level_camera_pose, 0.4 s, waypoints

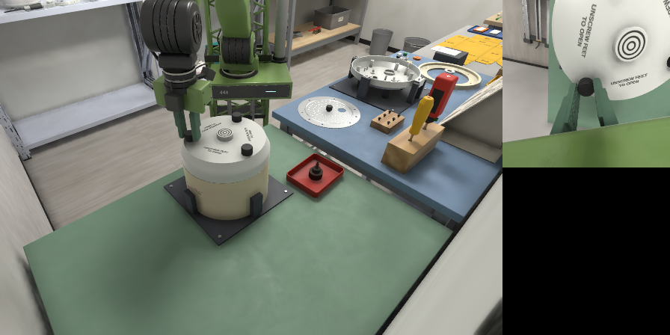R -139 402 566, 0 100 -1, 94 0 -35, 24. Base. Camera 585, 0 66 75, 100 0 0
R465601391500600499594500465024 B500500500

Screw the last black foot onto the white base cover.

R465602392500600500574500432015
